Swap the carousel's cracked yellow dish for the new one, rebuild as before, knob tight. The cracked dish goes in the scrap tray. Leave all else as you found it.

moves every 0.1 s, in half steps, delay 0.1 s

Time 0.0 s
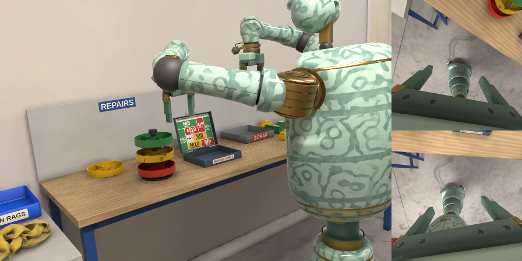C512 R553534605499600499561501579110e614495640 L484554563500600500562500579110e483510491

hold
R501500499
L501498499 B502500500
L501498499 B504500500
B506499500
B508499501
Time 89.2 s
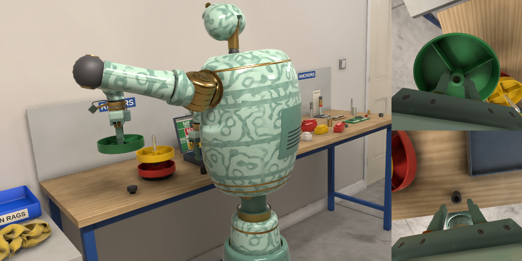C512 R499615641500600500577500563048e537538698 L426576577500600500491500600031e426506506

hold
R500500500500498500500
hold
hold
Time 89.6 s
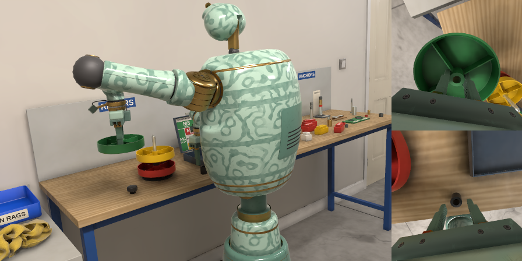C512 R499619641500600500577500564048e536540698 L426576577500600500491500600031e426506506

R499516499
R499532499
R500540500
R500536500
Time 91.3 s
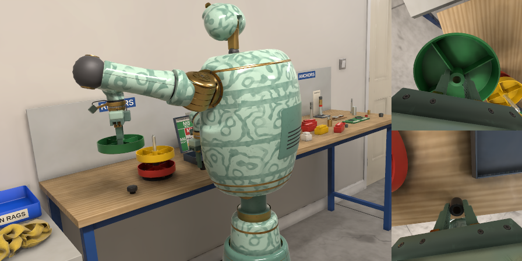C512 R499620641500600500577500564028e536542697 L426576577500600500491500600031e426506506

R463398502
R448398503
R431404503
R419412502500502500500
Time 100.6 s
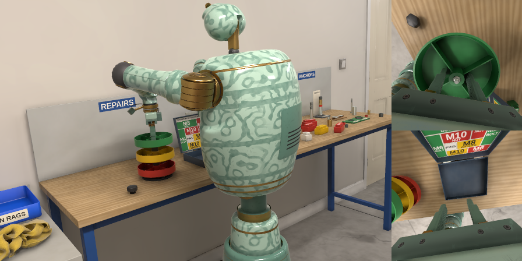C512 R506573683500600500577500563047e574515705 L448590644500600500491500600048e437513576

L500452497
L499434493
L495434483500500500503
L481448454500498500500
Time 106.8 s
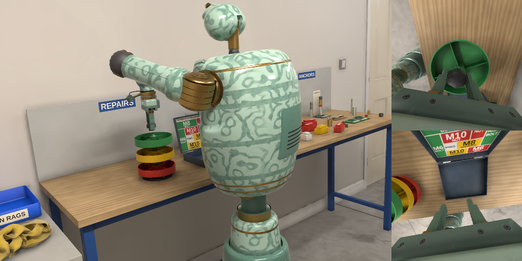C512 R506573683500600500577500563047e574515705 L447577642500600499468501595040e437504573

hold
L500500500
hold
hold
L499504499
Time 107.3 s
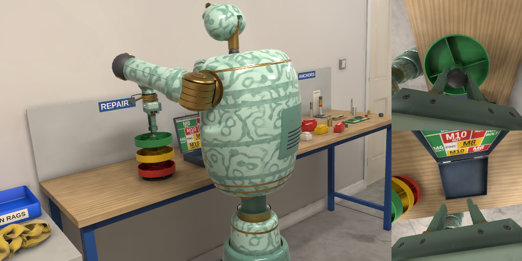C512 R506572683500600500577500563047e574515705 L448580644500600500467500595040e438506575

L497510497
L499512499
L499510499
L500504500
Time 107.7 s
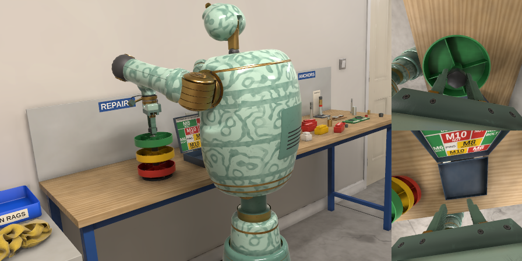C512 R506572683500600500577500563047e574515705 L448582644501600500467500595040e438507575

hold
hold
L500504500500548500500
L500504500500596500500
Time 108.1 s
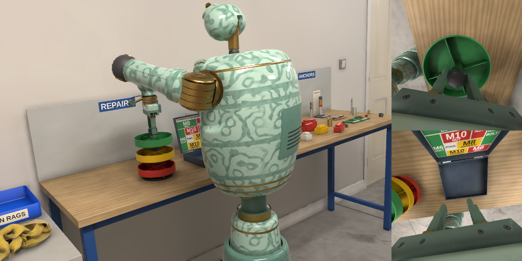C512 R506572682500600500577500563047e574515705 L448582644500600500471500596040e438507575

L501504501500618500500
L501504501500620500500
L501502501500620500500
L501502501500620500500
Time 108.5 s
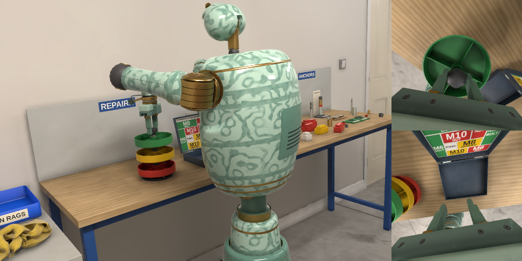C512 R506572682500600500577500563047e574515705 L448582644500600500552500586040e435514574

L501502501501620499500
L501502501501620499500
L501502501500620500500
L501502501500620500500
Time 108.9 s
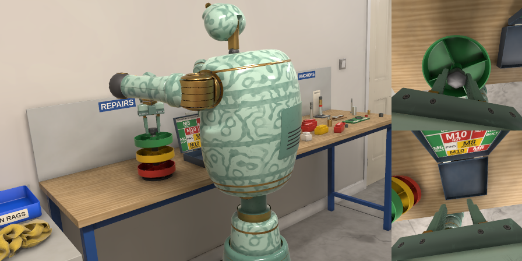C512 R506572682500600500577500563047e574515705 L448582645500600500599500516040e434522573

L503502500501620499500
L503502500501620499500
L503502500500620500500
L503502500500620500500
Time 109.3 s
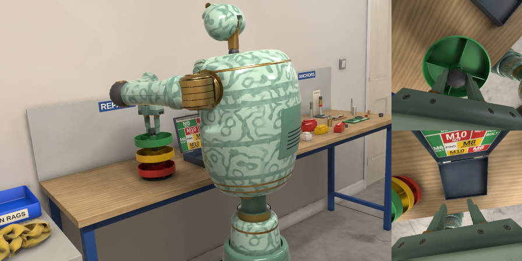C512 R506572683500600500577500563047e574515705 L448582645500600500576500435040e433529573

L501502499500620497500
L501500499499620499500
L501500499500620500500
L501500499500620500500
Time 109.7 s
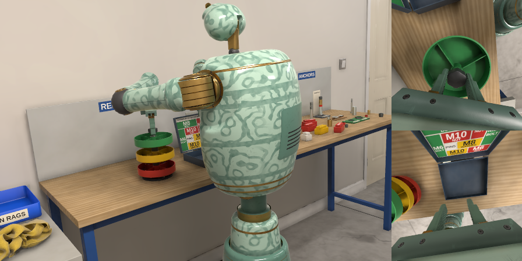C512 R506572683500600500577500563047e574515705 L448582644500600500510500400040e434536573

L501498499500620500500
L500498500500620500500
L500498500500618500500
L500498500500618500500e515534507
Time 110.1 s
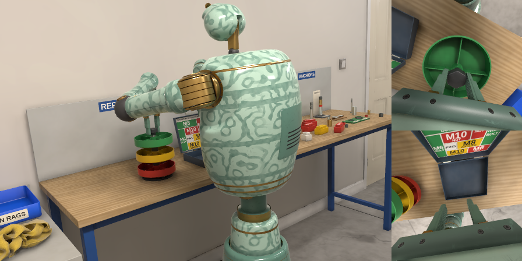C512 R506572682500600500577500563047e574515705 L448582644500600500422501437040e436542574

L500496500500620500500e511524506
L500496500500620500500e504508502
L500494500500618500500
L500494500500618500500
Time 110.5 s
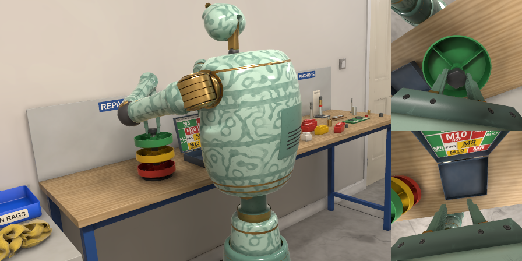C512 R506572683500600500577500563047e574515705 L448582644500600500402500519040e438547575

L500494500501618499500
L500494500501610499500
L500492500501570499500
L500492500500528500500
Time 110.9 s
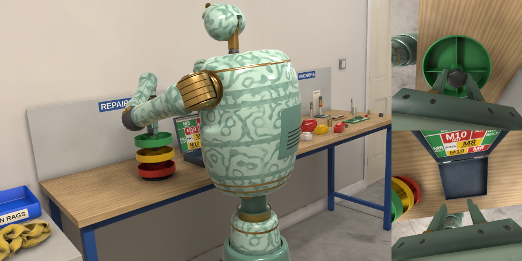C512 R506572683500600500577500563047e574515705 L448581644500600500446500584040e441552576

hold
hold
L501498499500500500500
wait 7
L501498499500500500512
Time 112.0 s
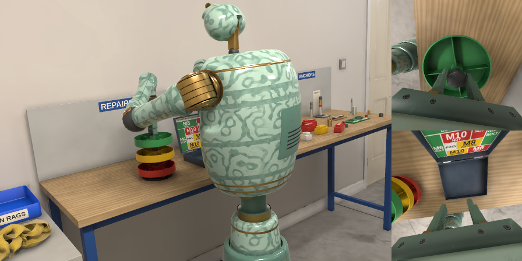C512 R506573683500600500577500563047e574515705 L448581644500600500451500587040e441553577

L500496500500498500500
L500494500500488500500
L500496500500448500500
L500498500500404500500
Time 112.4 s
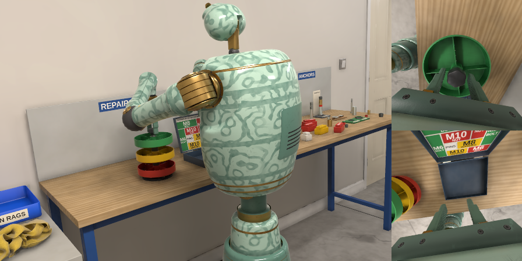C512 R506572683500600500577500563047e574515705 L448581645500600500444500583052e441552577

L501500499500382500500
L501500499500378500500e485472493
L500500500500378500500
L500500500500380500500
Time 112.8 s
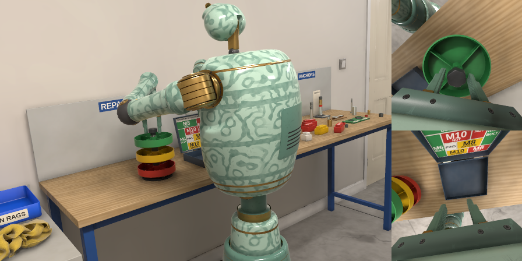C512 R506573683500600500577500563047e574515705 L448581645500600500401500513052e437546575

L501498499500380500500
L501498499500378500500
L501500499500378500500
L501500499500378500500e494472497
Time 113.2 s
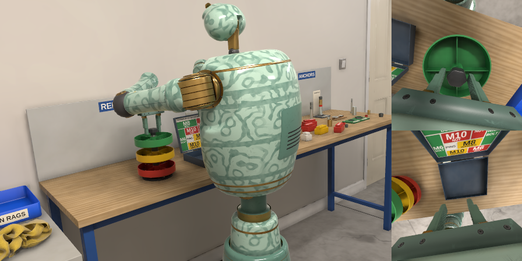C512 R506572683500600500577500563047e574515705 L448581645500600500428500431052e435538574

L501500499500378500500
L500498500500378500500
L500500500500378500500
L500498500500378500500
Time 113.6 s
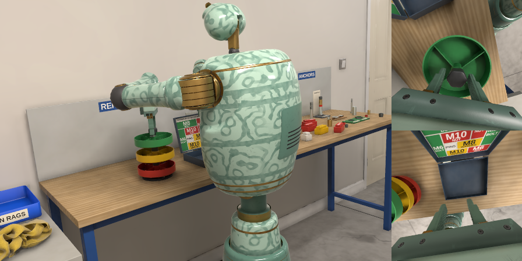C512 R506572683500600500577500563047e574515705 L448582645500600500509500400052e433532573

L501498499500380500500
L501498499500378500500
L501498499500378500500
L500498500500378500500
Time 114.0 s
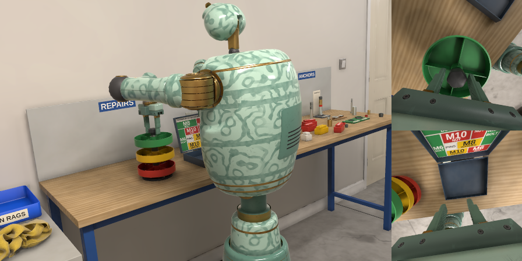C512 R506572683500600500577500563047e574515705 L448582644500600500583500445052e433524573

L500498500500378500500
L501498499499380499500
L501500499500380500500
L501500499500386500460
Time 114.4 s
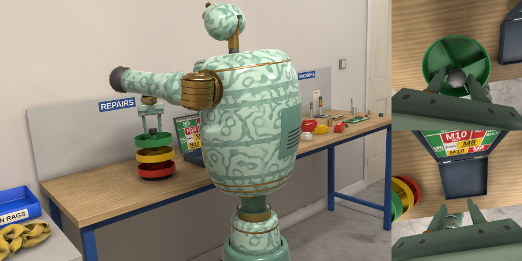C512 R506572683500600500577500563047e574515705 L448582644501600500595500530052e434516574

L501498499500426500460
L500498500500478500460
L500498500500544500490
L500498500500594500490
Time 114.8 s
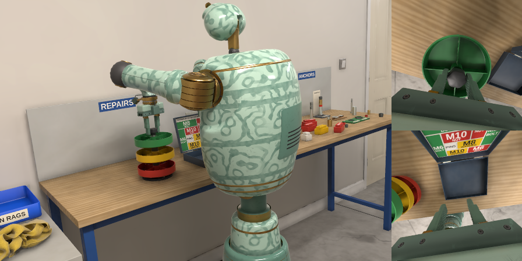C512 R506572682500600500577500563047e574515705 L448582644500600500577500564040e436512574

L500498500501618499490
L500498500501622499500
L500498500501622499500
L500498500501620499500
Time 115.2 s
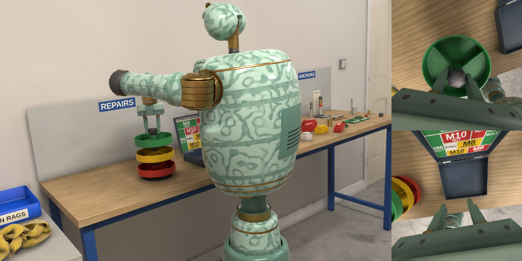C512 R506572683500600500577500563047e574515705 L448582644500600500599500485040e434519573

L500498500500620500500
L500498500500622500500
L500498500500622500500
L500498500500620500500
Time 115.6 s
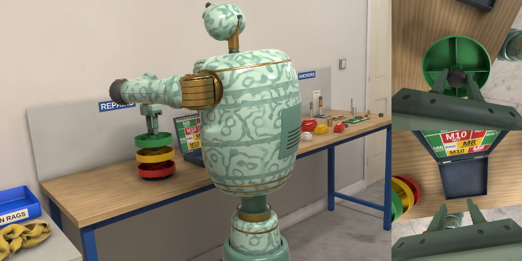C512 R506572683500600500577500563047e574515705 L448582644500600500550500414040e433527573

L500498500500620500500
L500498500500622500500
L500498500500622500500
L500498500500622500500
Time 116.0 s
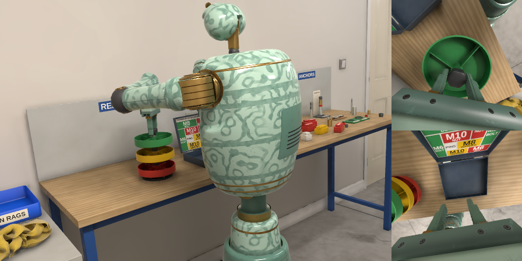C512 R506572683500600500577500563047e574515705 L448582644500600500465500406040e434534573

L500498500500620500500
L500498500500620500500
L499498501500622500500
L499498501500622500500
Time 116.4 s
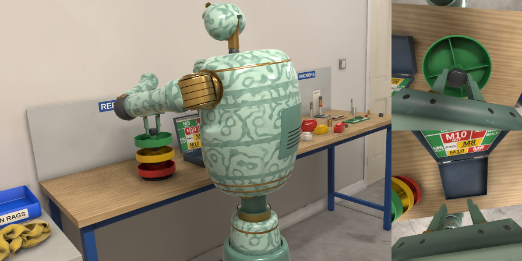C512 R506572683500600500577500563047e574515705 L448582644501600500405501468040e435541574

L500498503500620500500
L501498501501620499500e518538510
L501498501501622499500
L501498501501614499500
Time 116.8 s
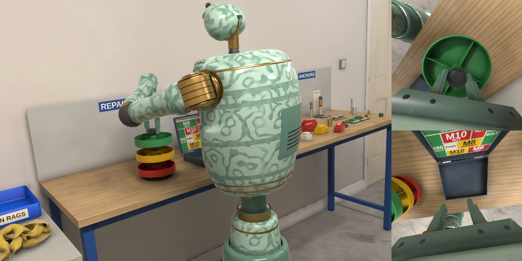C512 R506573683500600500577500563047e574515705 L448582644500600500415500553040e438548576

L501498501501572499500
hold
L501498501500504500500
hold
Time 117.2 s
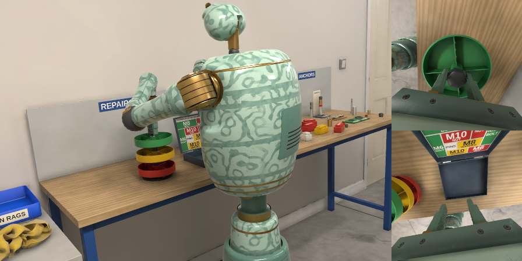C512 R506572682500600500577500563047e574515705 L448582644500600500446500584040e441552577

L501498501500500500512
L501498501500498500500
L501498501500488500500
L501498499500448500500
L500498497500406500500e485478493
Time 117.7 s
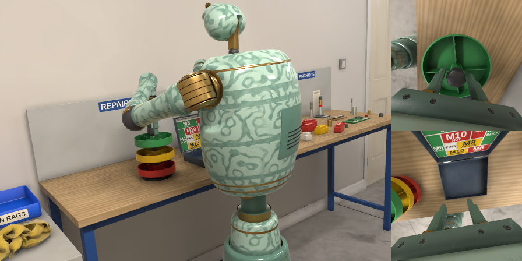C512 R506573683500600500577500563047e574515705 L448582645500600500443500582052e441552577

L500500497500384500500
L501500499500378500500
L500498500500378500500
L500498500500378500500
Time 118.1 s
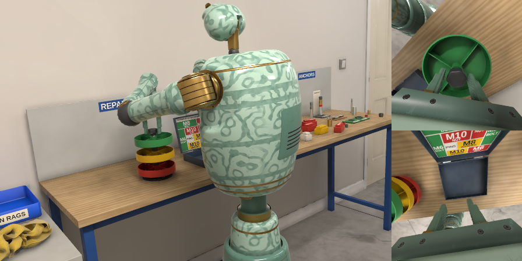C512 R506572683500600500577500563047e574515705 L448582645500600500402500519052e437546575

L501498499500378500500e490472496
L501498499500378500500
L501500499500378500500
L500498500500378500500
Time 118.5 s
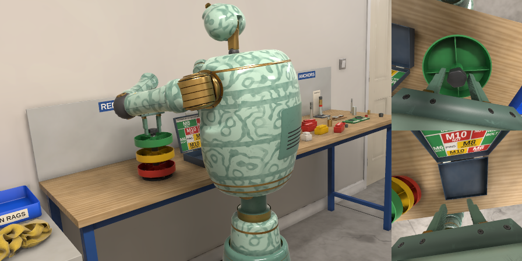C512 R506572683500600500577500563047e574515705 L448582645500600500424500435052e435539574

L500498500500380500500
L500498500500380500500
L501498499500378500500
L501498499500378500500
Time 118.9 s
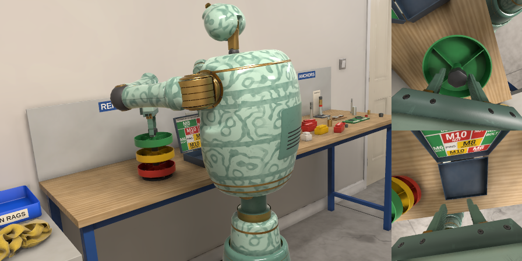C512 R506572683500600500577500563047e574515705 L448582645500600500492500400052e433531573

L501498499500378500500
L500498500500378500500
L501500499500380500500
L501500499500380500500
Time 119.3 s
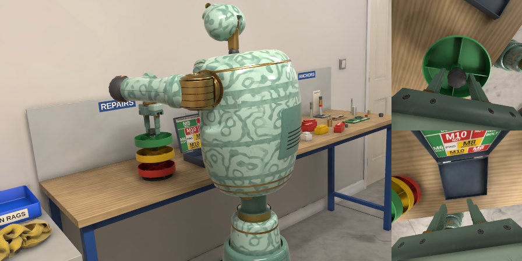C512 R506572683500600500577500563047e574515705 L448582645500600500580500440052e433523573

L501498499500378500500
L500498500500378500500
L500498500500378500500
L500498500500386500460
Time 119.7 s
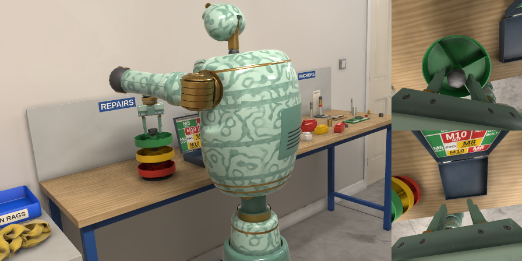C512 R506572683500600500577500563047e574515705 L448582644500600500597500525052e435516574

L501498499500426500460
L501498499501480499460
L501498499501544499500
L501498499501594499500
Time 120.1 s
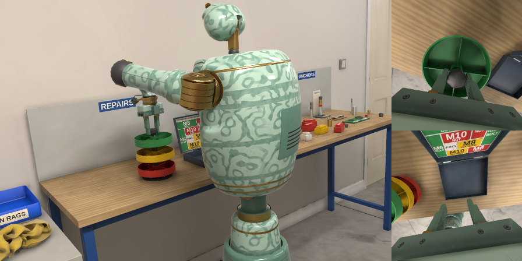C512 R506572683500600500577500563047e574515705 L448582644500600500571500571040e436511574

L501498499500618497500
L501498499499622499500
L501498499501622499500
L500498497501622499500
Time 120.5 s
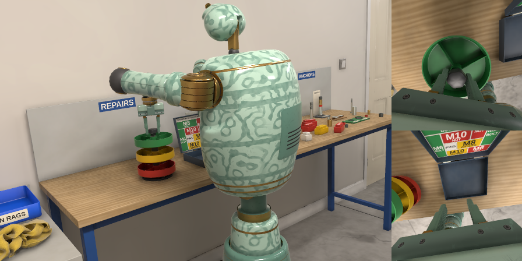C512 R506572683500600500577500563047e574515705 L448582645500600500600500501040e434519574

L500498497500620500500
L499498499499620499500
L499498499499622499500
L499498499500622500500
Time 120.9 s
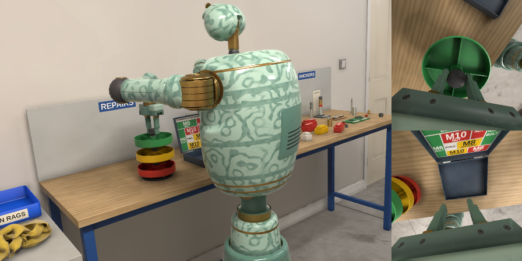C512 R506572683500600500577500563047e574515705 L448582645500600500564500423040e433527573

L497498500500622500500
L497498500500622500500
L497498500500622500500
L497498500500622500500
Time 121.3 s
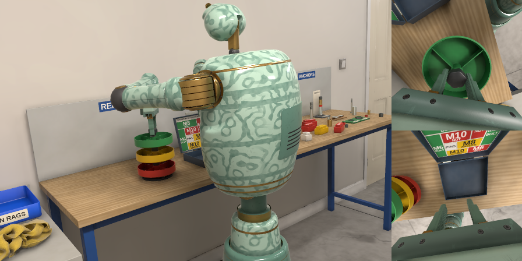C512 R506572682500600500577500563047e574515705 L448582644501600500480500402040e434534573

L497498503500622500500
L497498503501622501500
L497498503503620500500
L497498503503620500500
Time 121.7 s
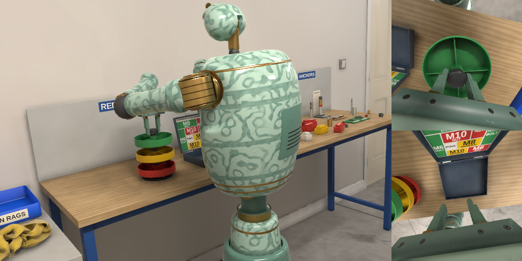C512 R506572682500600500577500563047e574515705 L448582644501600500411501455040e435541574

L498498504503622500500
L500498503501622499500e520538509
L500498503501622499500
L500498503501614499500
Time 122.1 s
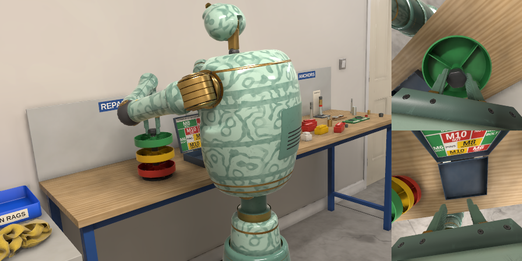C512 R506572682500600500577500563047e574515705 L448582644500600500409501541040e438548575

L501498504501572499500
L503498503501528499500
hold
hold
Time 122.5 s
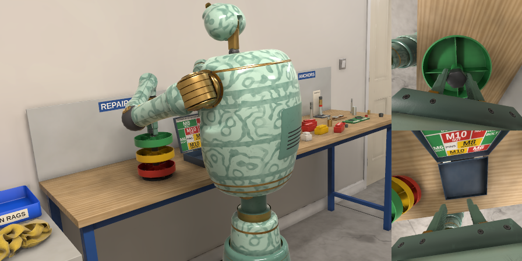C512 R506572682500600500577500563047e574515705 L448582644500600500443500582040e441552576

L500500500500500500500
hold
hold
hold
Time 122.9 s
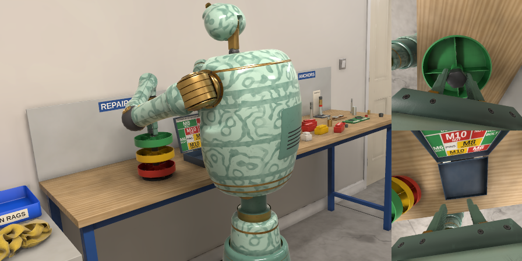C512 R506572682500600500577500563047e574515705 L448582644500600500444500583040e441552576

L500500500500500500500
hold
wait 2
L500500500500498500512
L501500501500496500500
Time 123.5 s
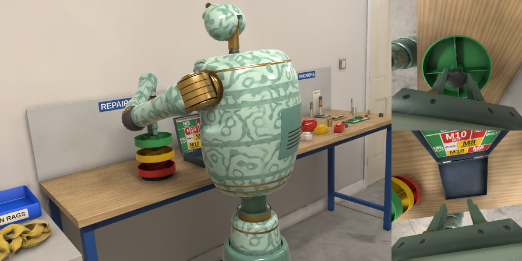C512 R506572683500600500577500563047e574515705 L448582644500600500444500583040e441552576

L503498503500486500500
L504498502500446500500
L503498500500404500500
L501498499500384500500
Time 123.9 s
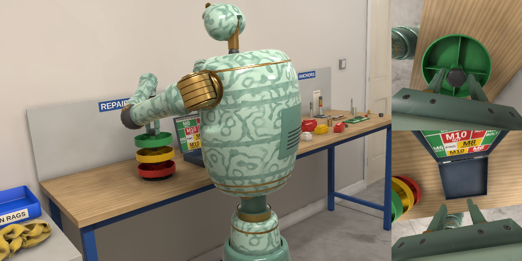C512 R506572683500600500577500563047e574515705 L448582645500600500424500565052e440550576

L501498499500378500500e485472493
L500500497500378500500
L501500499500378500500
L500498500500378500500
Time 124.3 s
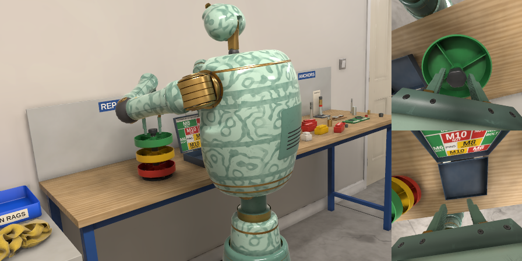C512 R506573683500600500577500563047e574515705 L448582645501600500402501482052e436544575

L500498500500378500500
L500498500500378500500
L501498499500378500500
L501498499500378500500
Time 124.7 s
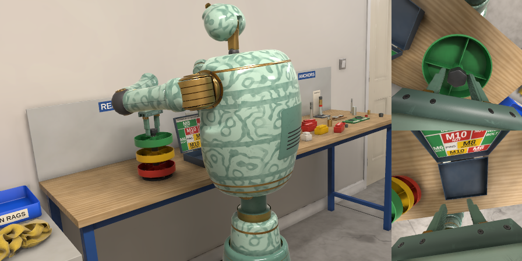C512 R506572683500600500577500563047e574515705 L448582645501600500452500412052e434536574

L501498499500378500500
L501498499500380500500e499472499
L501498499500378500500
L500500500500378500500
